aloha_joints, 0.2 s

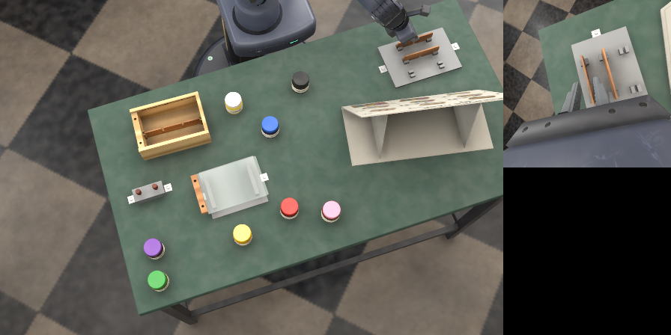R joints -47 30 99 44 33 102, 332 412 80, -1 55 -84, 100 1 0, 26. Torso joints 480. Base. Camera 1132 -274 1652, -33 6 -94, 30 95 -5
[-0.815, 0.528, 1.734, 0.767, 0.579, 1.788, 0.23, 0.480, 0.000, 0.000, 0.000]

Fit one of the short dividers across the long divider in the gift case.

[-0.815, 0.535, 1.738, 0.780, 0.571, 1.773, 0.23, 0.480, 0.000, 0.000, 0.000]
